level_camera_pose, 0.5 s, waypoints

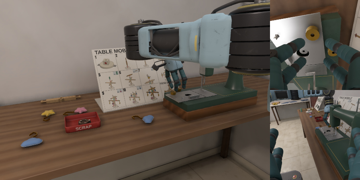R 631 105 782, -99 7 -14, -14 9 99, 112, tips 19 -66 131, 19 66 131, -19 66 131, -19 -66 131. L 182 258 828, 25 97 6, -23 0 97, 30, tips 18 23 131, 19 -23 131, -19 -23 131, -19 23 131. Camera 370, -1 31 95, 100 2 0
R658526445401507486486509599112t500500500i500500500m500500500r500500500 L545564457525597506477500597030t500500500i500500500m500500500r500500500

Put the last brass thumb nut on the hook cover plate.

L548564466512597523411500545031t501501500
